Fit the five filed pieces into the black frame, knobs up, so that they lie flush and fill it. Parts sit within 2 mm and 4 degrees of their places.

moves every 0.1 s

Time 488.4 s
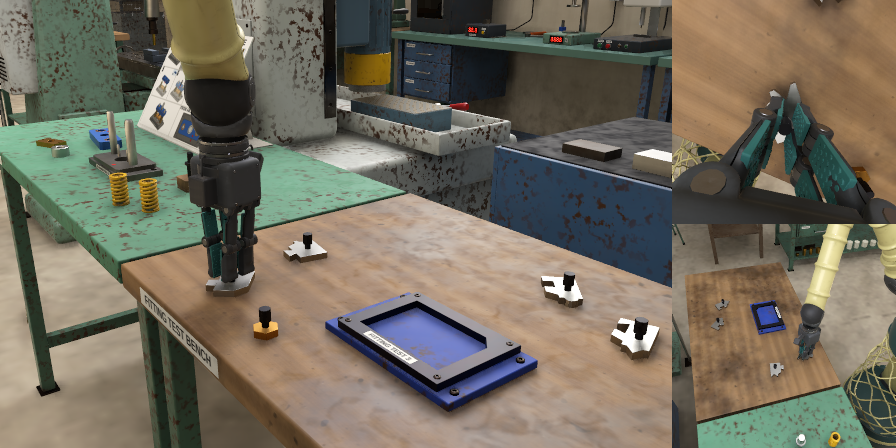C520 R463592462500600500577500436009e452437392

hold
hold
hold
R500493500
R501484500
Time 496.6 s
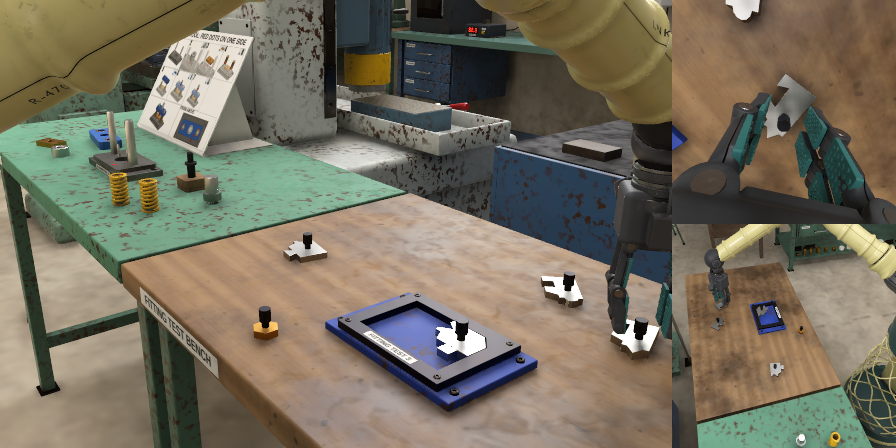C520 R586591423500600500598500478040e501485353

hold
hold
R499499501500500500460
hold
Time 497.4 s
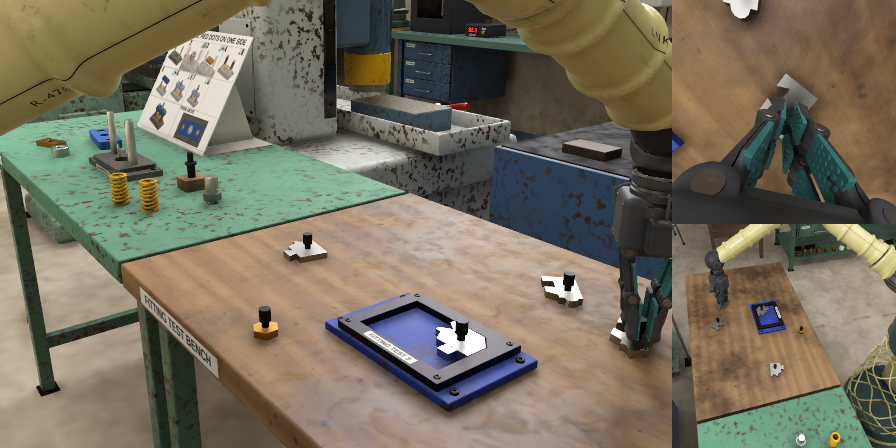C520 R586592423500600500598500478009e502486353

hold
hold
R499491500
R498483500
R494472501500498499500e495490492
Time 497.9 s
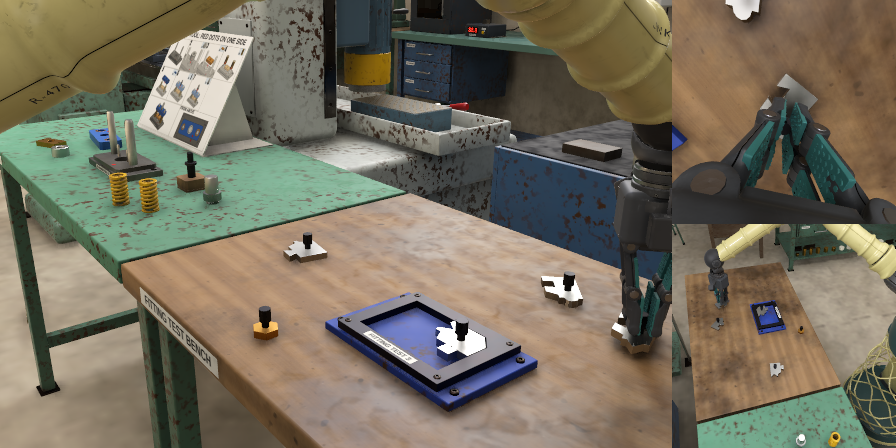C520 R586589423500600500598500478009e501484352

R487466503500494500500
R474467505500484500500
R462472506500474500500
R454481507500470500500
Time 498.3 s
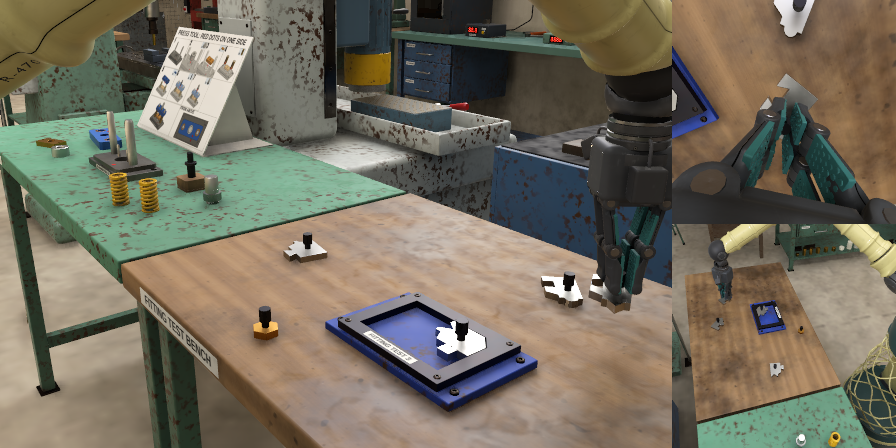C520 R576577424501600500600499500009e496477344

R451488508500468501500e490492475
R451495509499468501500e493497476
R451498508499468501500
R450499508500468501500
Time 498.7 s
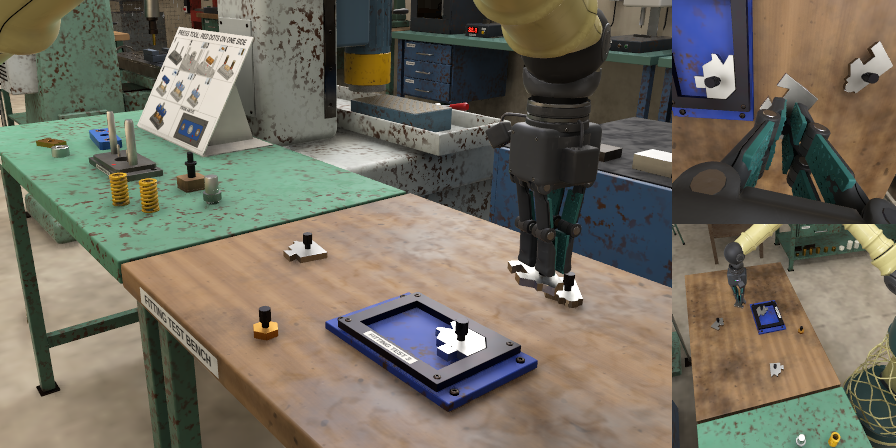C520 R555574427501600500589499546009e492474334

R449500509500468501500
R449503509500469501500e497504484
R452506508500472501500e499506486
R462512506500482501500e501505493
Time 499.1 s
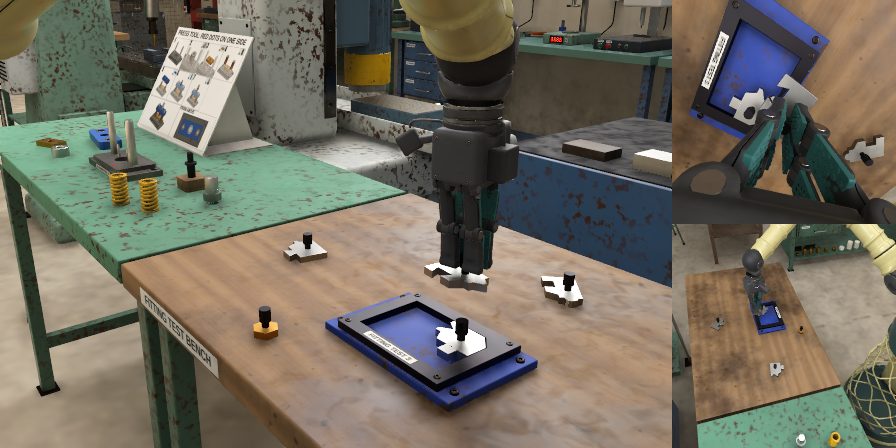C520 R534575430501600500560499580009e490475327

R473516505500492501500
R485517503
R494516501500499501500
R499512500
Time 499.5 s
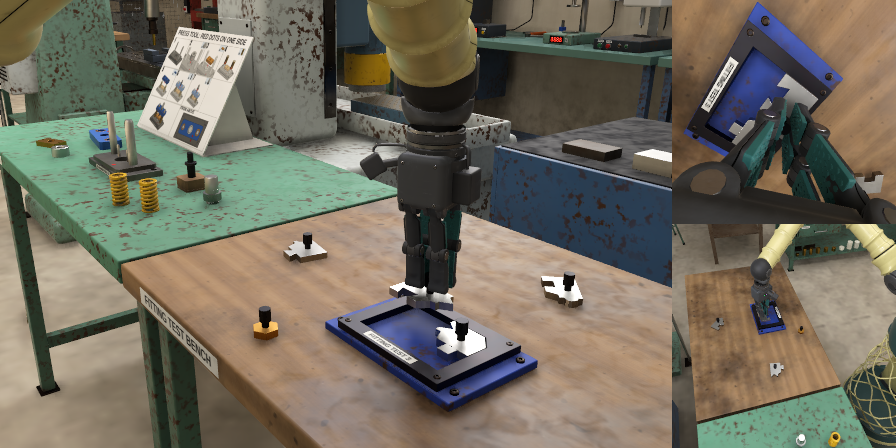C520 R527583431500600500554500584009e492476328

R500508500
hold
hold
hold
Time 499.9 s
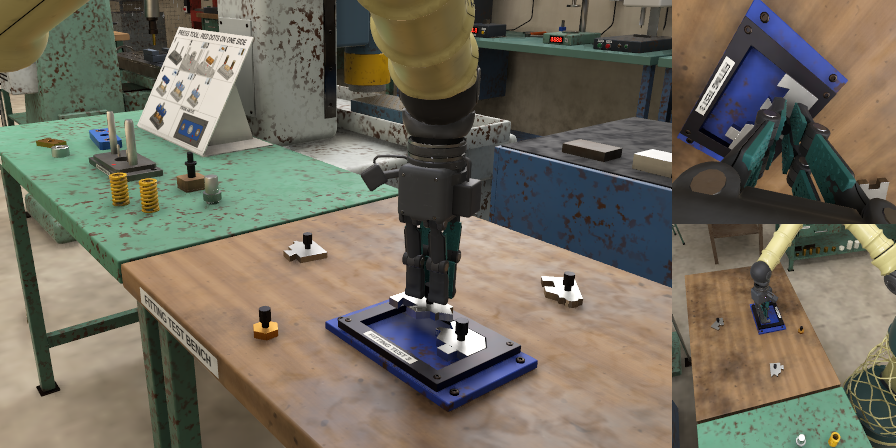C520 R527585431500600500553500585009e492477329

R500500500
R500502499
R500503499
R499503499
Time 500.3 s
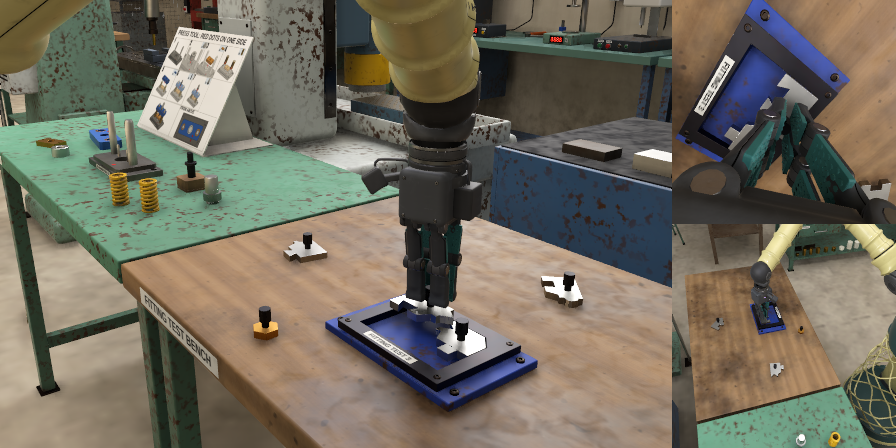C520 R527586431500600500553500585009e492477329

R499503500
R499503500
R499503500
R499503500
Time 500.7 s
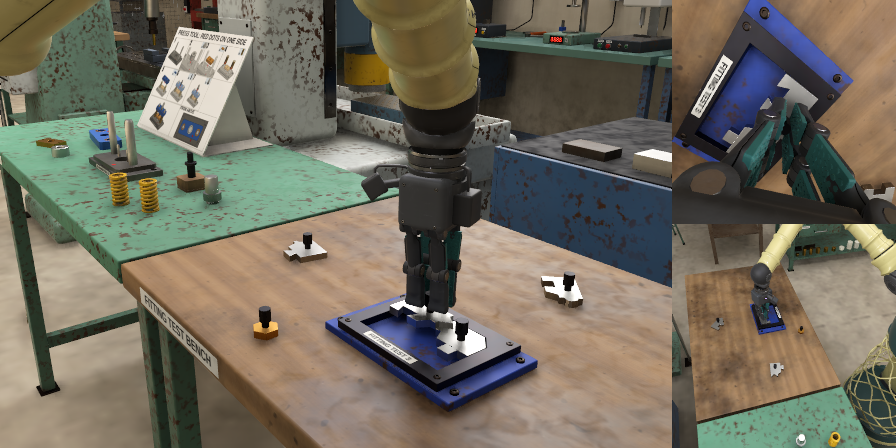C520 R527588431500600500554500584009e493477329

R500503500
R500503500
R499502501
hold
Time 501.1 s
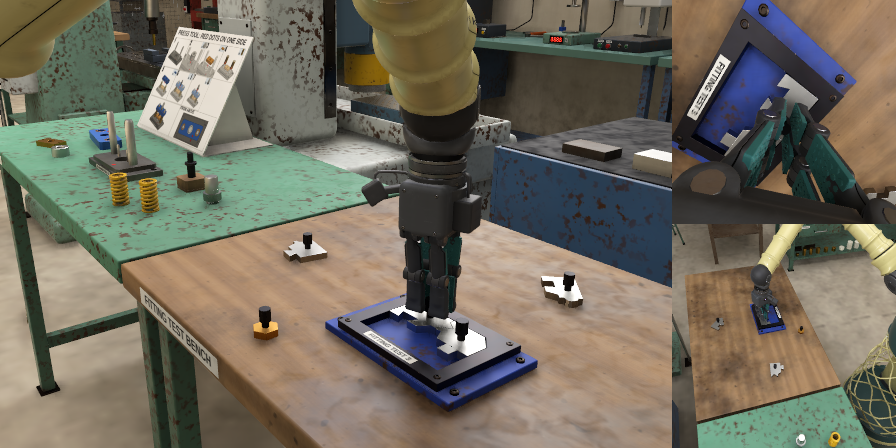C520 R527590431500600500554500584009e493478330

hold
hold
R499499500
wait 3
R500500501500500500515
R500500501500500500513
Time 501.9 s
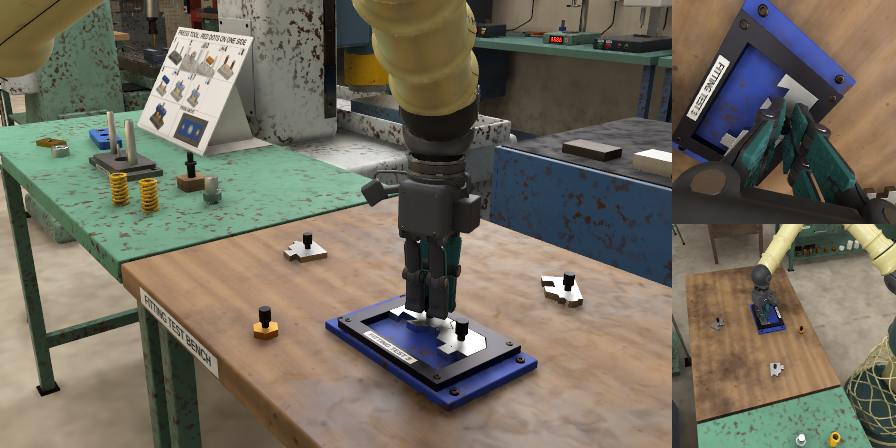C520 R527590431500600500554500584017e493478330

hold
R499499500
R499495500
R499486500
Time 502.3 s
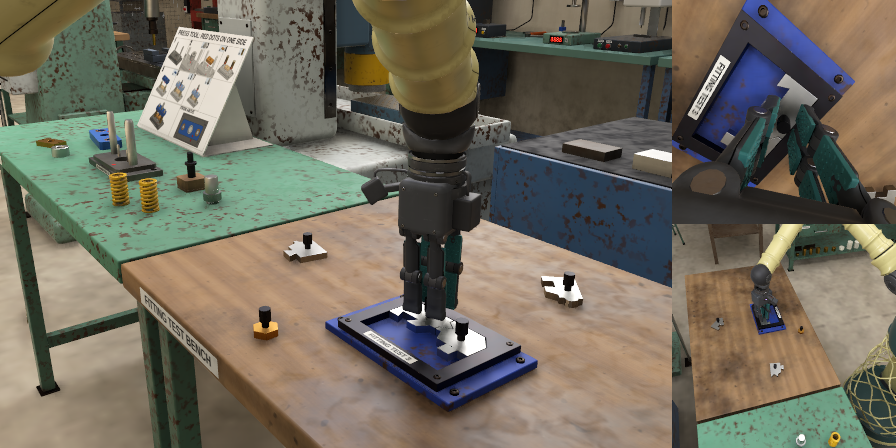C520 R527588431500600500554500584022e493478329

R497477503
R493471510
R487473520500499500518e495487511
R480479533500496500500e498487523
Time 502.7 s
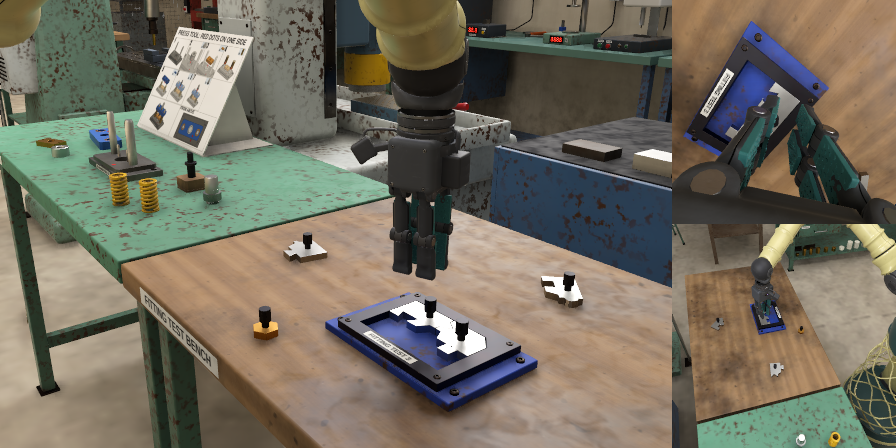C520 R523577437500600500552500585028e490473331

R474487540499495500500e499486533
R472493543500494500500
R471496543500494500500
R472498543500494500500
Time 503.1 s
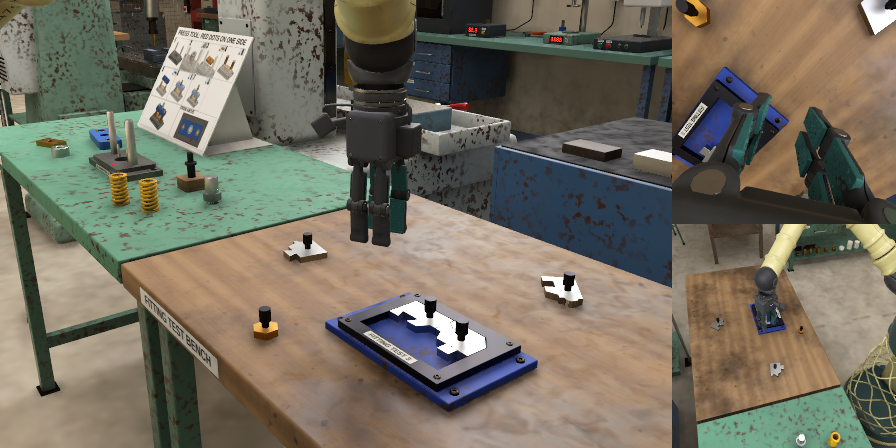C520 R511574455501600499545501589040e489466347

R472500544501494501500e499494540
R472501544501494501500e500497538
R472501542501494500500e498497539
R472502543501494500500e496497541
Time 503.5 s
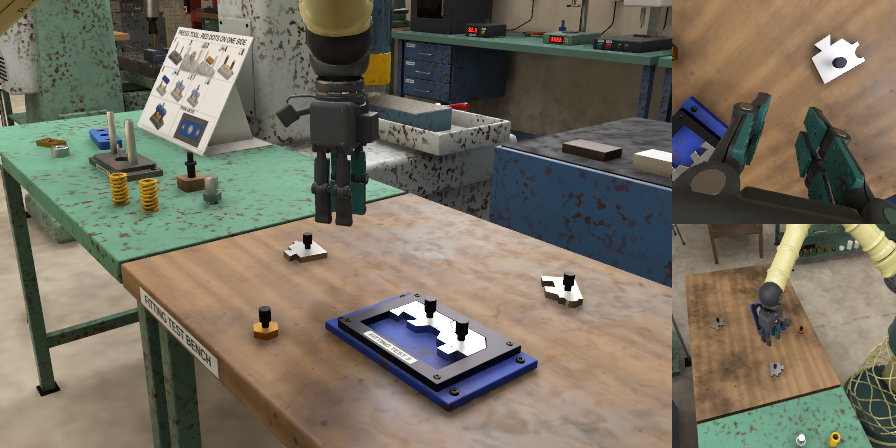C520 R499574473501600499536500593040e488464365

R472504543501495500500e496499541
R474507540501496500500
R478510533501497501500
R486512522
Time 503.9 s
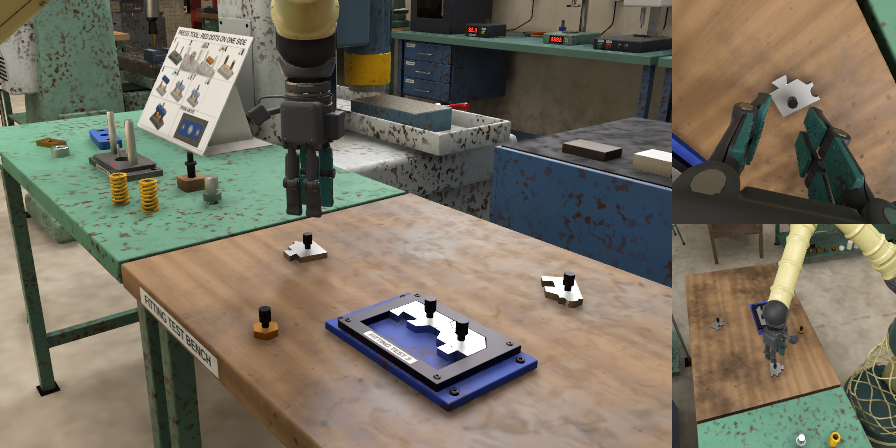C520 R488578489500600500531500595040e485463382

R493511511
R497506503
hold
hold
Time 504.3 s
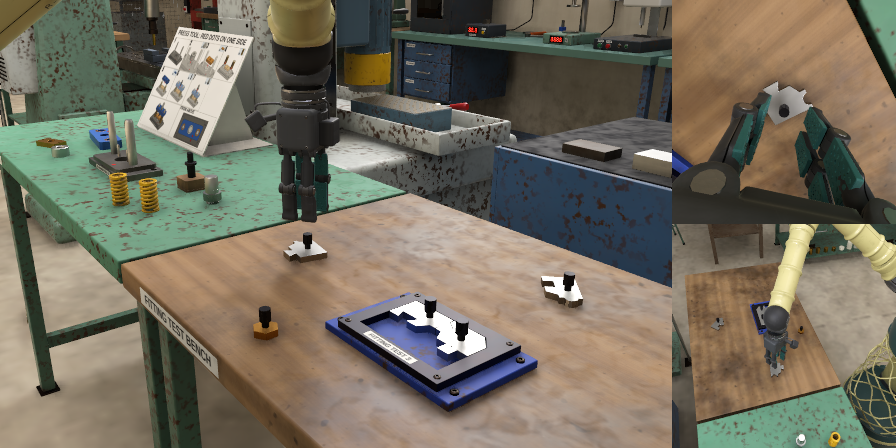C520 R487580490500600500531500595040e485464386

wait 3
R500500500
hold
hold
R500508500
R500516500
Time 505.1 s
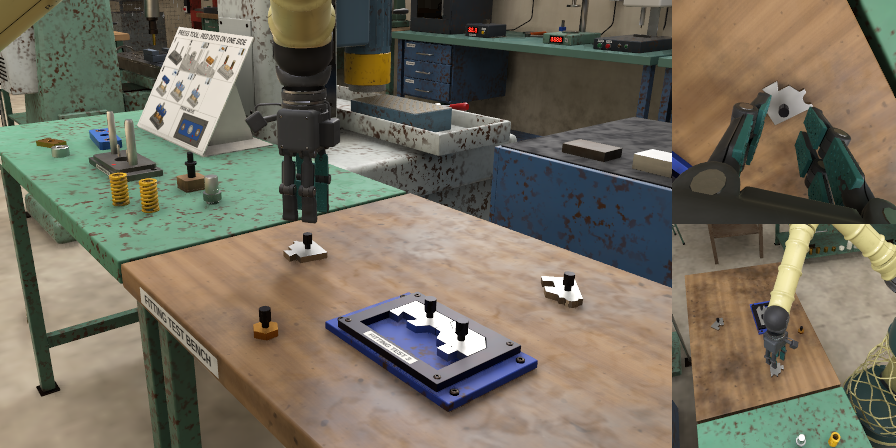C520 R487581490500600500531500595040e485465386

R500521500
R500521500
R500517500
R499512500e503506504
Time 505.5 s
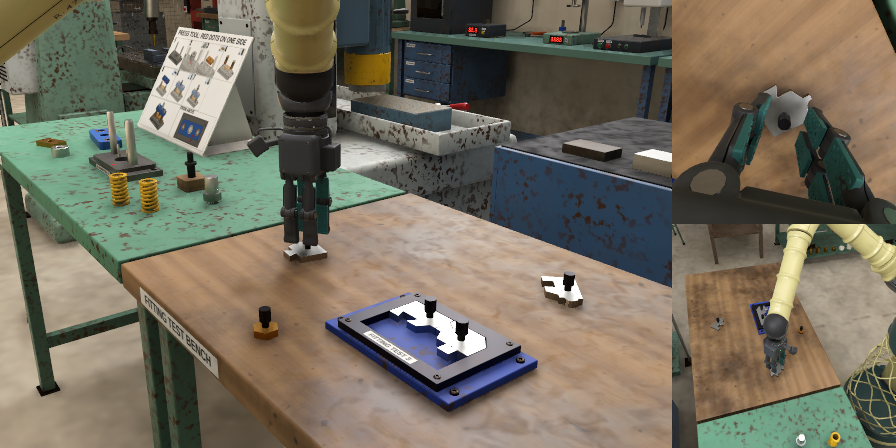C520 R488590490500600500531500595040e486468390

R499506500e503505502
hold
hold
R499500500500500500460
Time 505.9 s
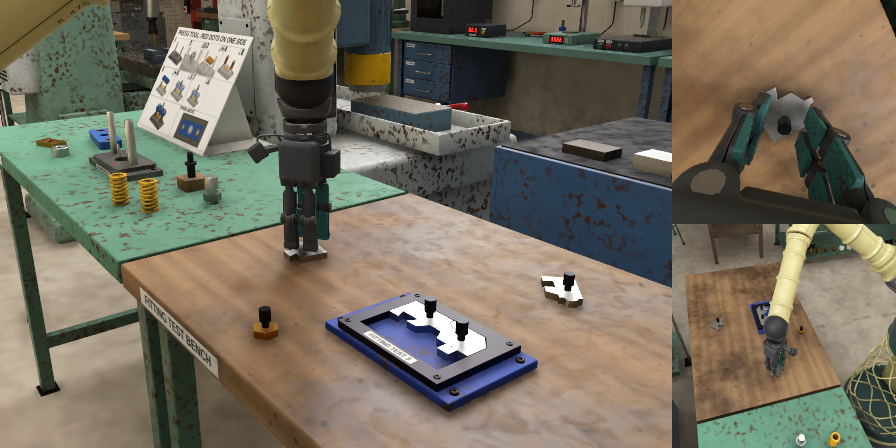C520 R488591490500600500531500595040e487469390

hold
R500500500
hold
hold
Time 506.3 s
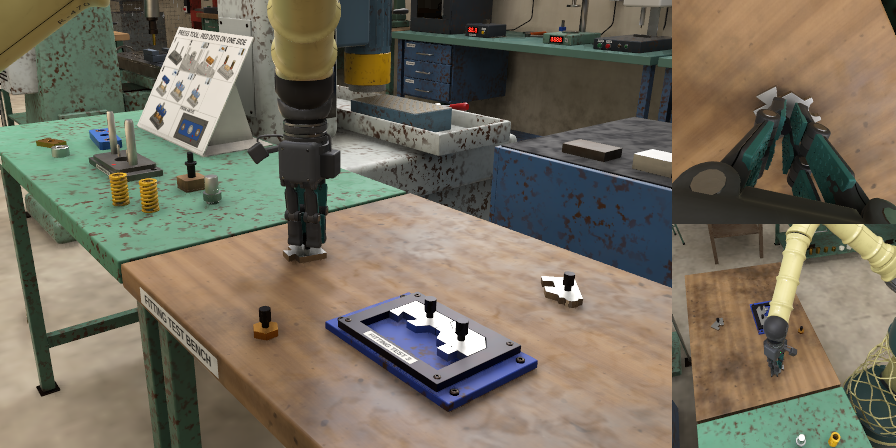C520 R488592490500600500531500595009e487469390

hold
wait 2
R500492500
R500483499
R502472494500506499500
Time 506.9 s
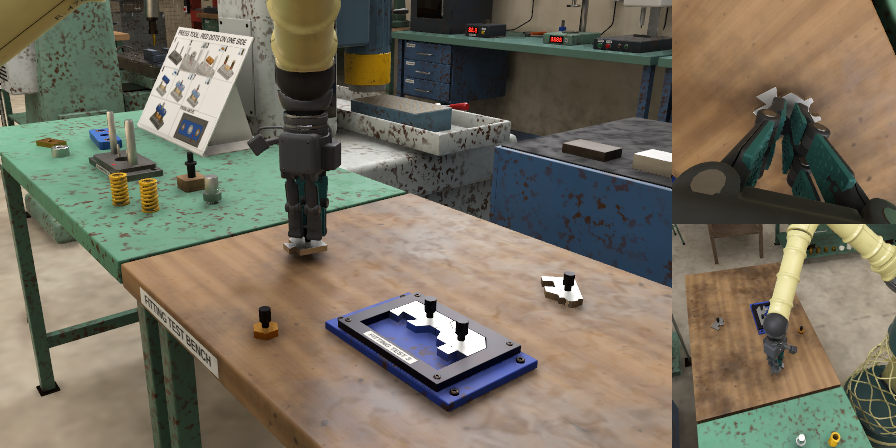C520 R488587490500600500532500595009e487467389

R504465487500514499500
R507469481500524500500e489481477
R509479477499532500500e489482480
R510488476499536500500e487481484
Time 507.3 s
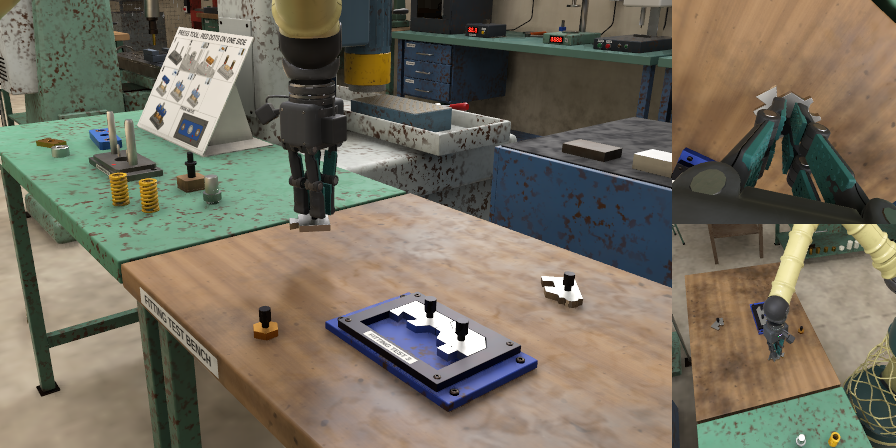C520 R491576482500600500566500575009e482459380

R510491476500537500500
R509492475500537500500
R509494474499537500500
R510497474499536500500
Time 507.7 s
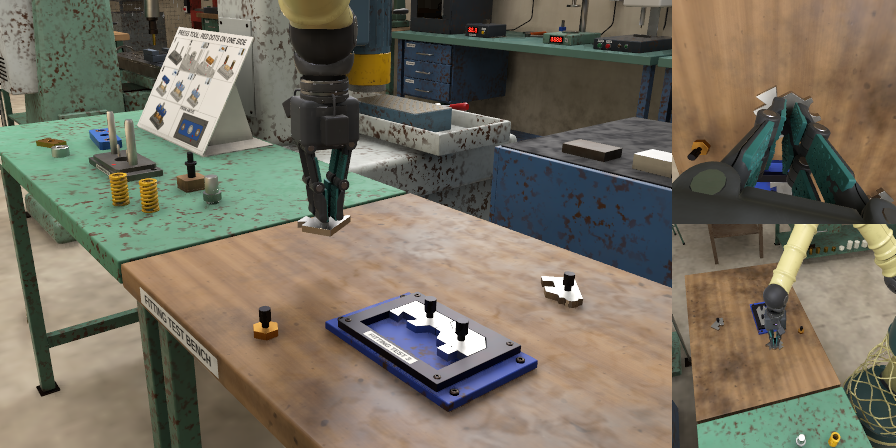C520 R496574471500600500596500529009e475451374

R510497475499536499500e483483493
R509497475500537499500e482484494
R510498474500537500500
R510499474500536500500
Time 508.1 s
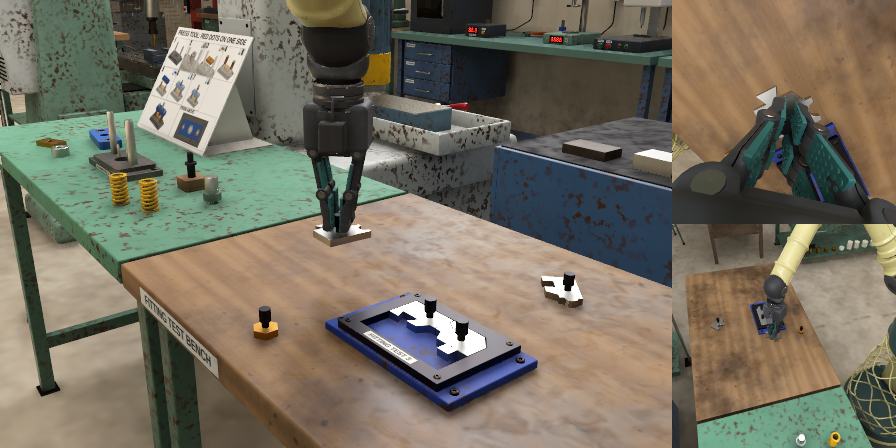C520 R501574460500600501597500475009e468444371

R510499474499536500500
R509498475499537499500
R509498475500537499500
R510498474500536500500e483488503
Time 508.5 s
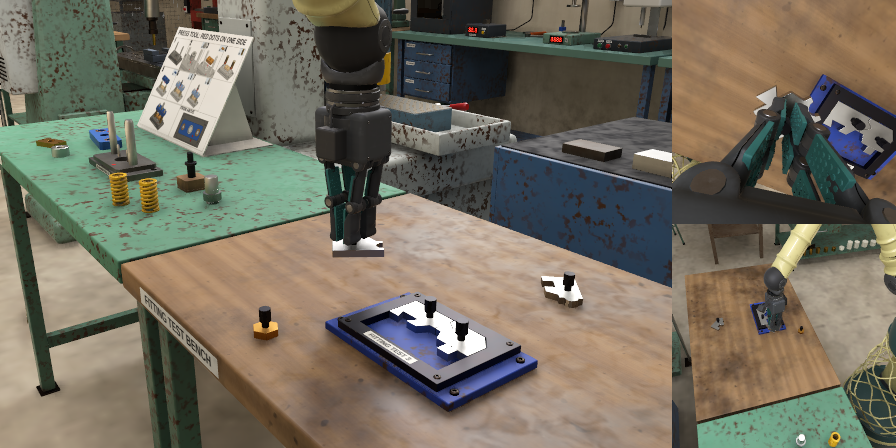C520 R505574449500600501569500428009e459437372

R510499474499536500500e485490505
R510500474499537500500
R509500475500537499500
R510501473500536499500
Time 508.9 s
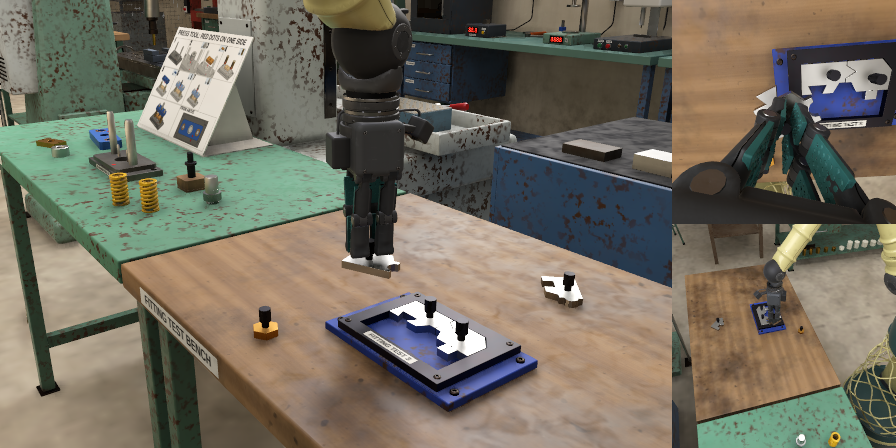C520 R510574438500600501521501402009e452433374

R511504471500534500500
R511511471499525500500
R510516474499515500500
R505517484
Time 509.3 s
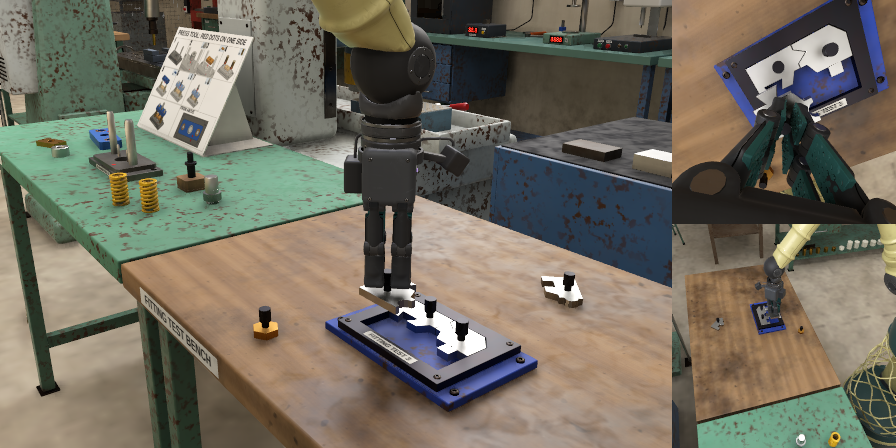C520 R514580426499600500488500401009e451432377

R501515495500502499500e509506501
R500512500e507505504
R499508501
hold
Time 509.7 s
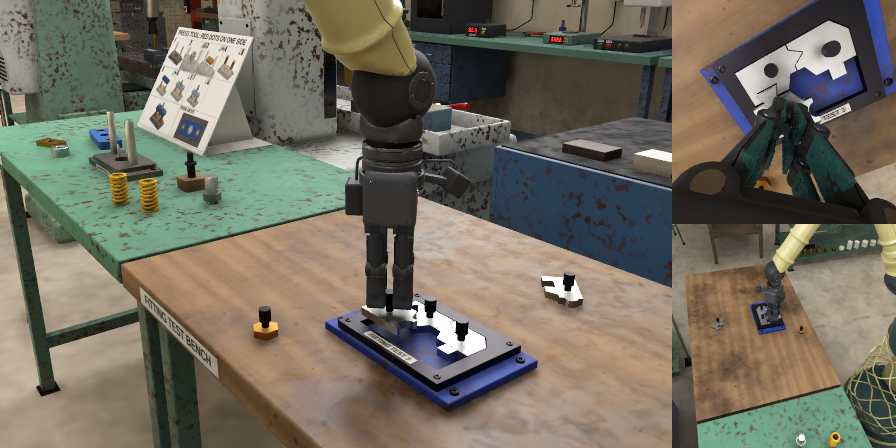C520 R514585426500600500487500401009e454435379

hold
hold
hold
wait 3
R499500501
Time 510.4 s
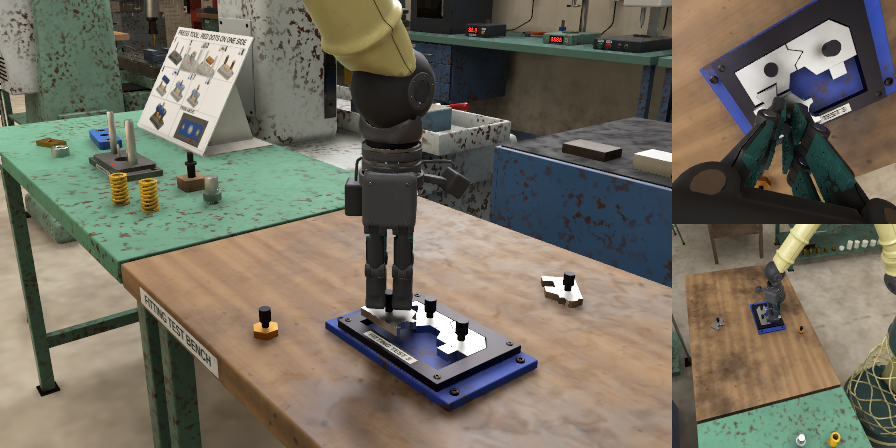C520 R514585426500600500488500401009e454435379

R499501501
R499502501
R499502500500499500500
R499502500
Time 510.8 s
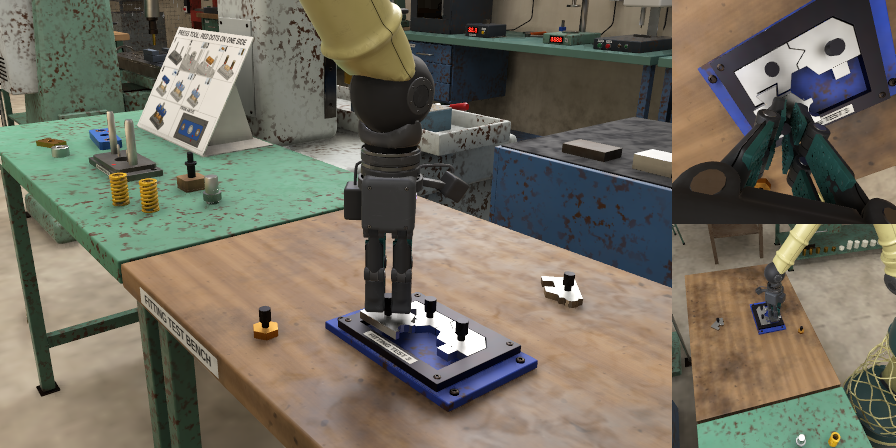C520 R514586426500600500488500401009e455435379

R500502500
R500503500
R500503500
R499503500
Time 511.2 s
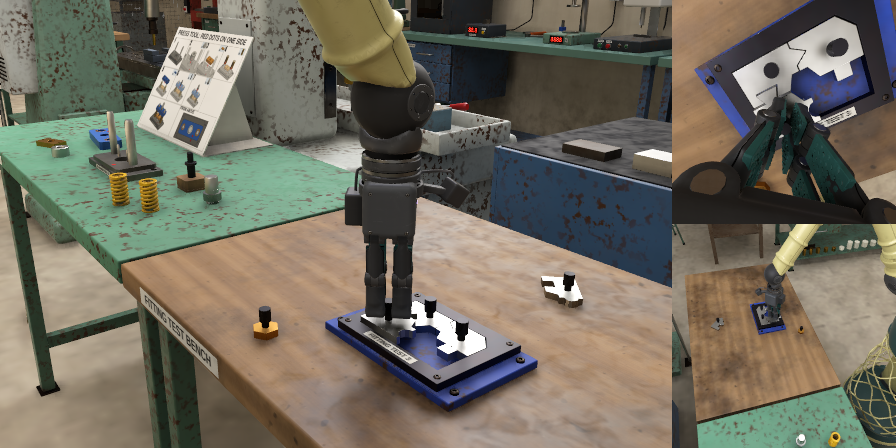C520 R514588426500600500488500401009e456436380

R499503500
R499503500
R499503500
R499502500
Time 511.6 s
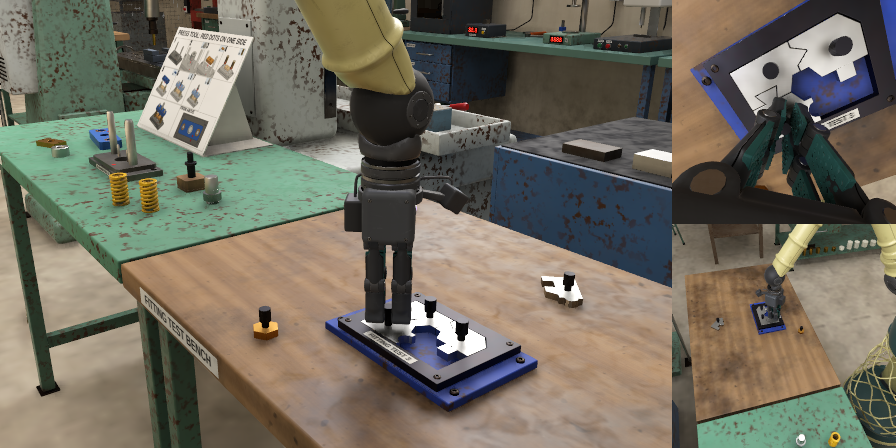C520 R514590426500600500488500401009e456437381

hold
hold
R499501500500500500514
R499501500500500500513
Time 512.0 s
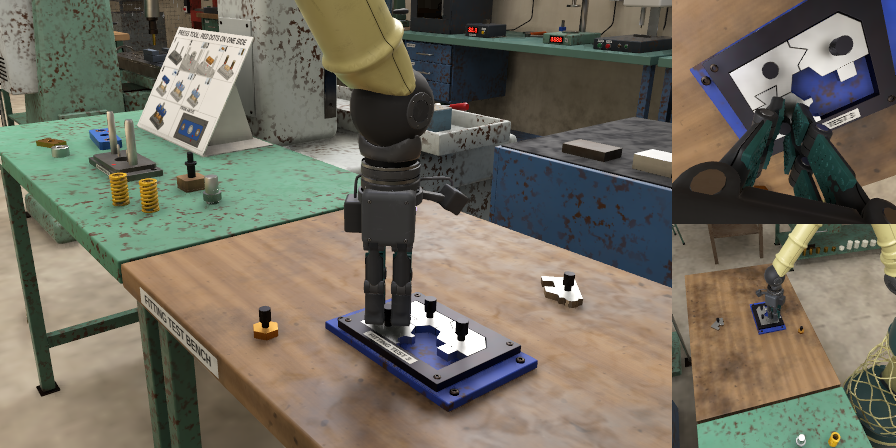C520 R514590426500600500488500401020e457437381

hold
hold
R500493501
R500483501
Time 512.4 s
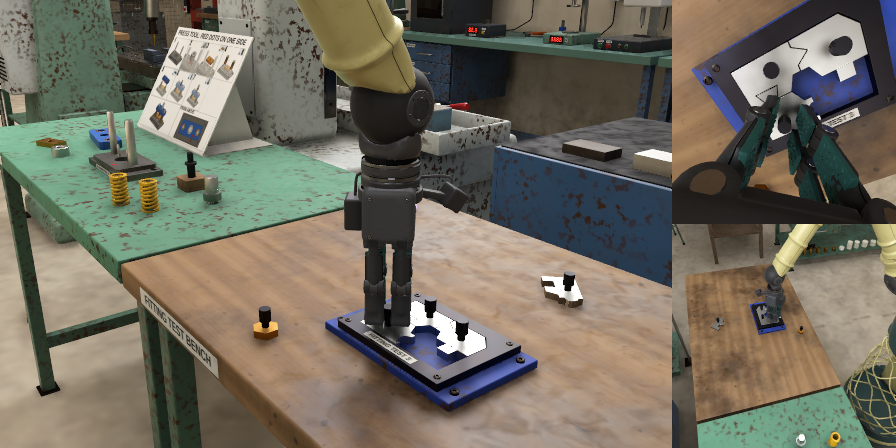C520 R514588426500600500488500401022e456436380

R495474500500497500500
R487468501500491500500
R476470503500482500517
R464479504499472500500e482488472
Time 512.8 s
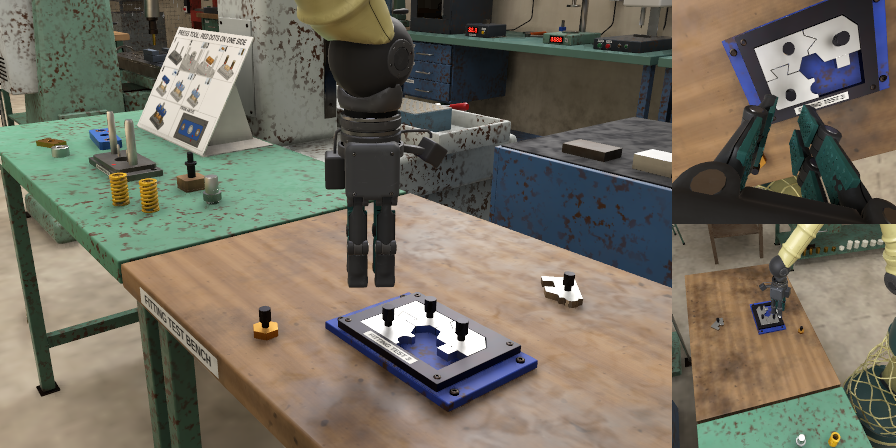C520 R507576427500600500508500400036e448430373

R455489504499466501500e487491471
R453496505500464501500e491494475
R453501506500465501500e496497480
R455506505500468501500e499499484
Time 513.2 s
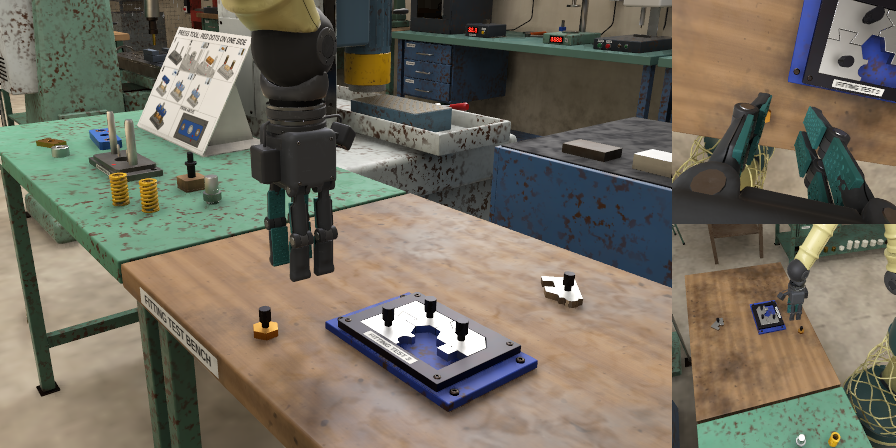C520 R487575429500600500557500418039e444427363

R464511504500476501500e502501493
R476514502500488501500e504502504
R488512502500496501500e504502507
R495507501e503502503
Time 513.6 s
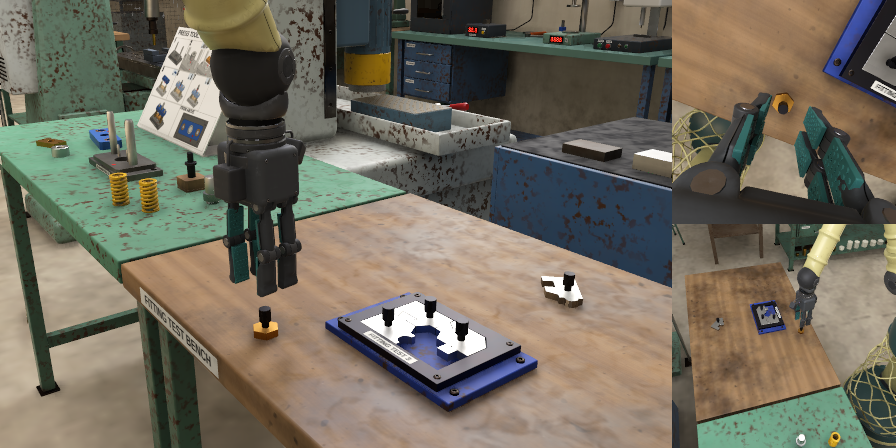C520 R478580429500600500570500429039e444427363

Re502501499
hold
hold
R501508501
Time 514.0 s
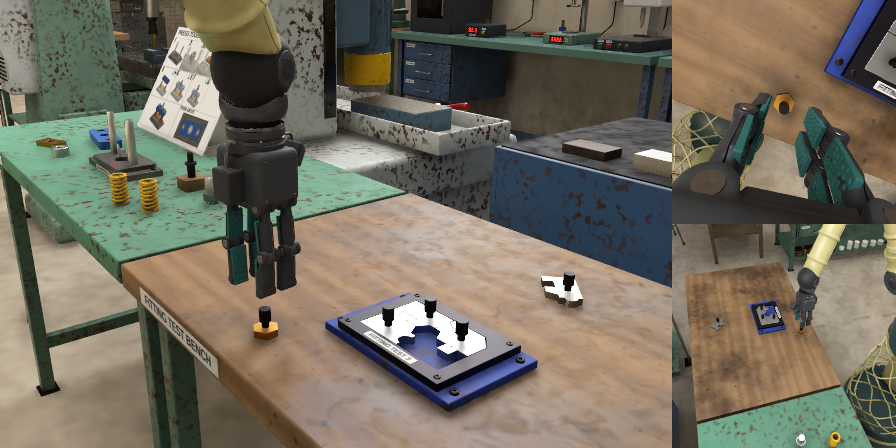C520 R478580429500600500570500428039e445428363

R501516502
R501521502
R500521501
R499518500
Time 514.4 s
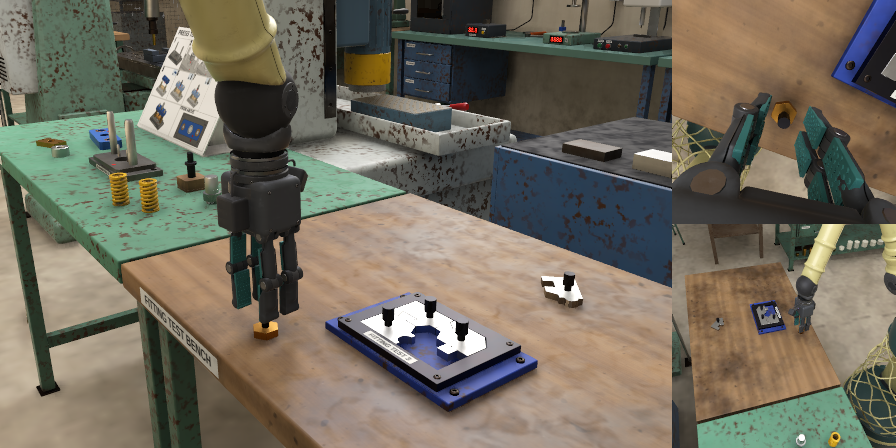C520 R478589430499600500570500428039e449431371

R499513500
R500507500
hold
hold
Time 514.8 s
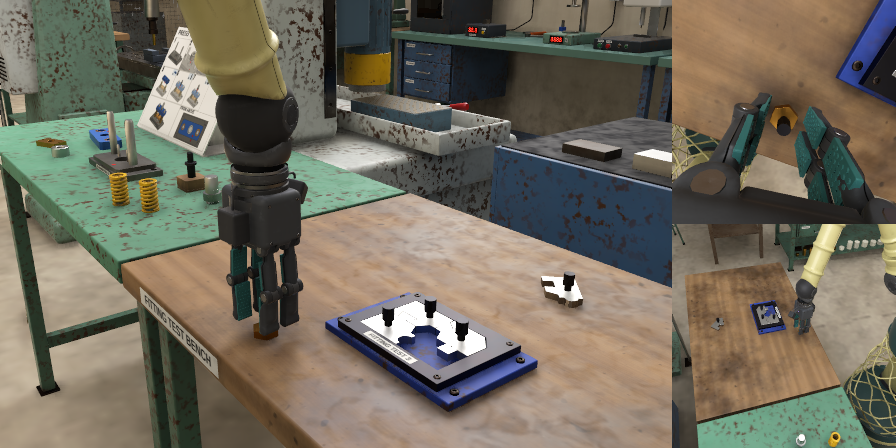C520 R478592430499600500570500428039e450432374

R499499500500500499461
hold
R500500500500500500500
hold
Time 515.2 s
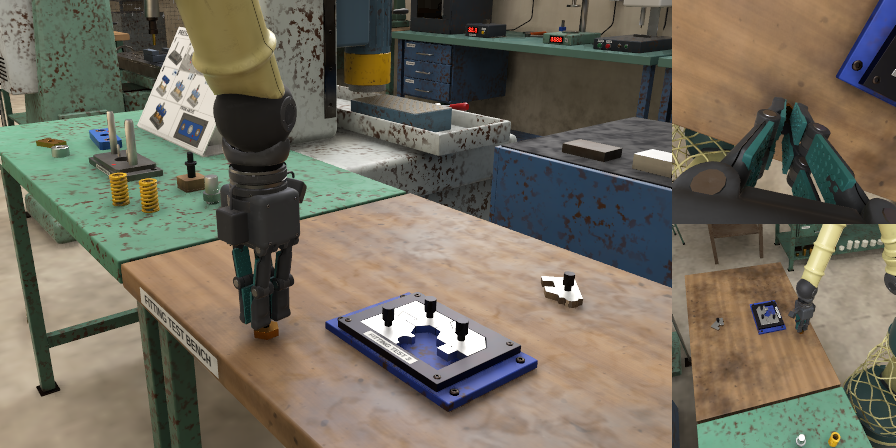C520 R478592430500600500570500428008e450432374

hold
hold
hold
R499492500e498498492
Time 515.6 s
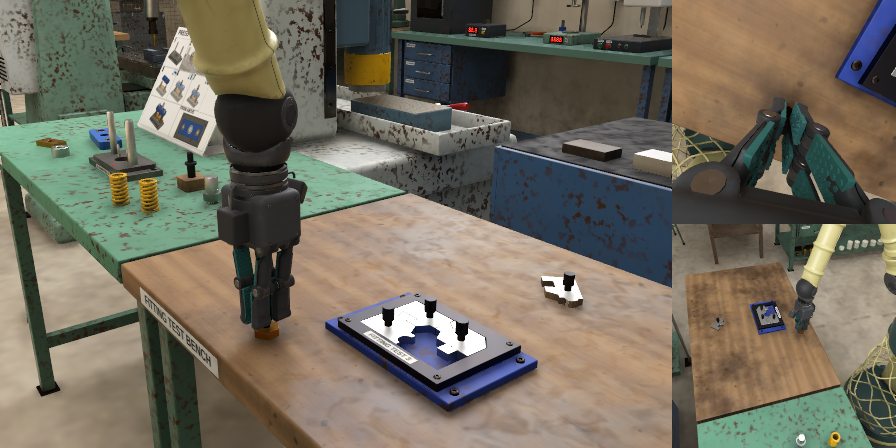C520 R478592430500600500570500428008e450432374

R500484500e495495483
R504474499500499500500
R510468499500497500500
R522468497500492500500
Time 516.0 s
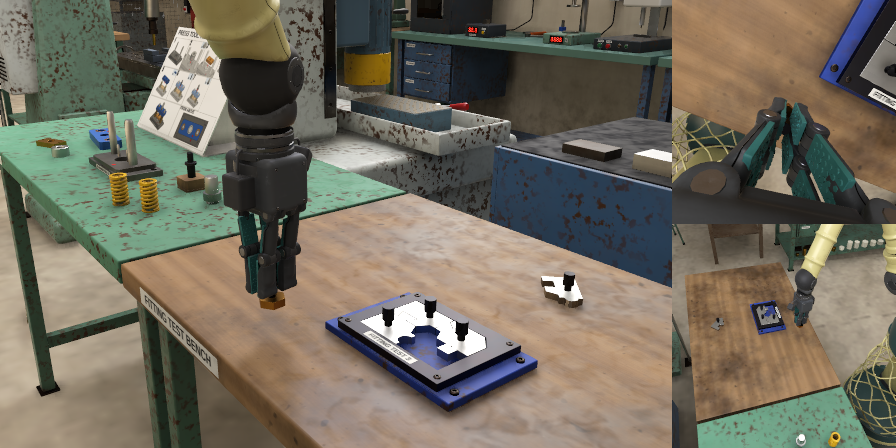C520 R481580429500600500572500431008e447429364

R534474494500488500500
R543484492500487500500
R547492491499487500500e526518474
R547497492499486499500
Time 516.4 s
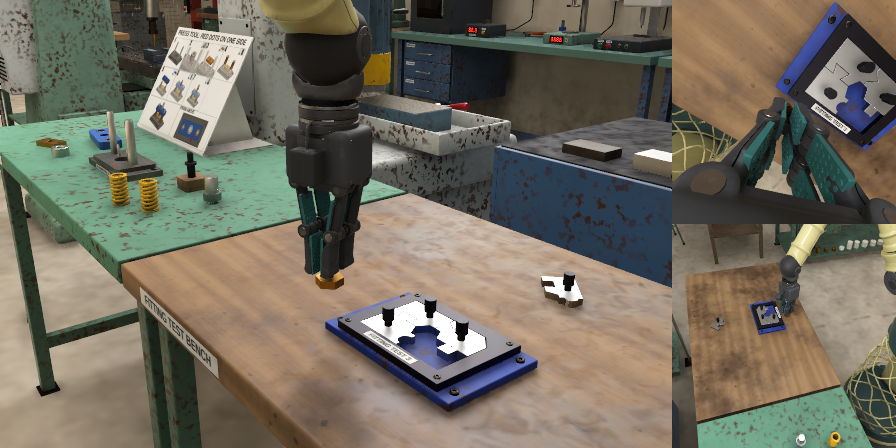C520 R500574426499600500584501446008e455434350

R547500492500486499500
R547503492500486499500
R545506492500488500500e528524487
R536512494500492499500e524521494
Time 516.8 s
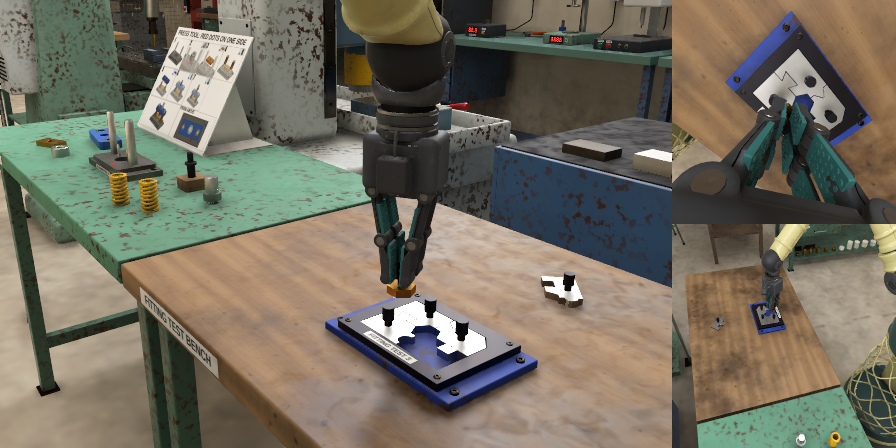C520 R520576423499600500593501463008e468444342

R525517496500496499500
R512518498
R503516500
R499512500
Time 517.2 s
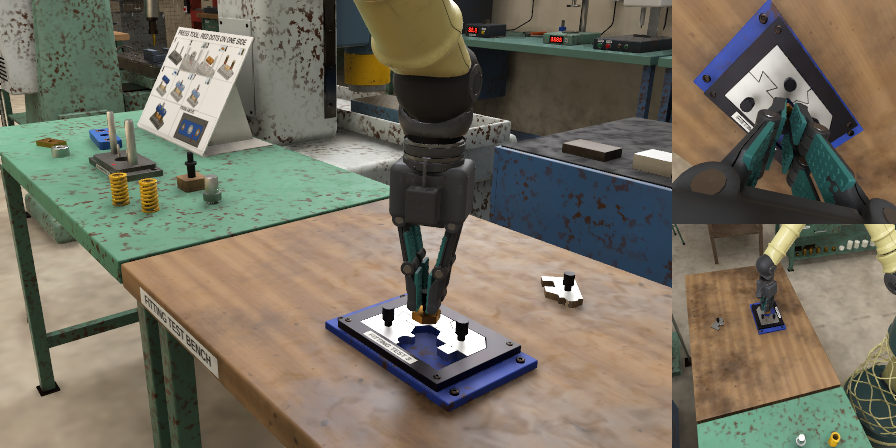C520 R525583422500600500594500465008e474450344

R499508500
hold
hold
hold
hold
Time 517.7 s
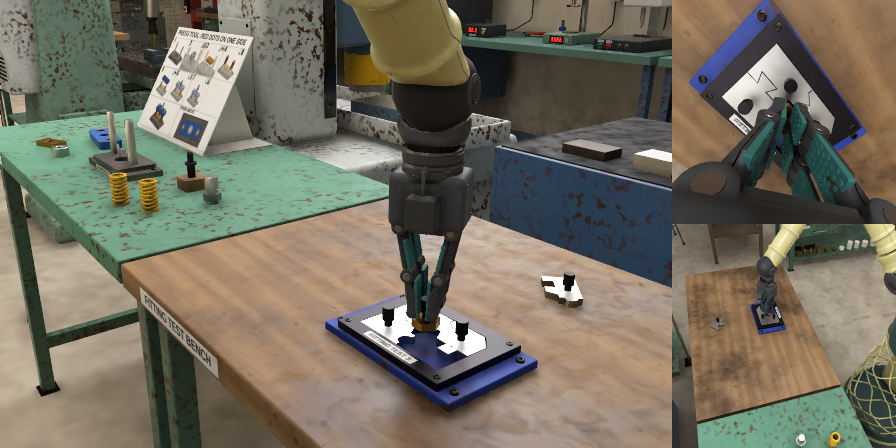C520 R525585422500600500594500465008e474450345

R499501500
R500502500500499500500
R500502501
R500502501500499500500
